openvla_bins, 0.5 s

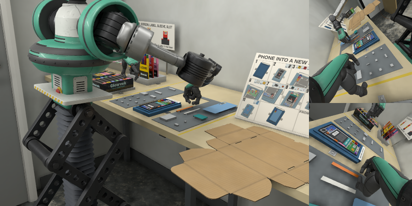R 174 8 1539, 1 95 32, -59 -25 77, 2, tips 18 35 106, 19 60 108, 6 43 74, -10 40 66, -21 39 60. L -126 -126 1710, 1 95 32, -76 -20 62, 40, tips 15 -10 115, 15 -85 116, 7 -44 74, -9 -40 65, -21 -39 59. Base. Camera 522, -1 -95 -32

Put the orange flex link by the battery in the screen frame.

128 137 130 128 128 128 5 128 128 128 128 128 128 128 128 128 128 128 128 128 128 128 128 128 128 128 128 128 106 128 128 128 128 128 128 128 128 128 128 128 128 128 128 128 128 128 128
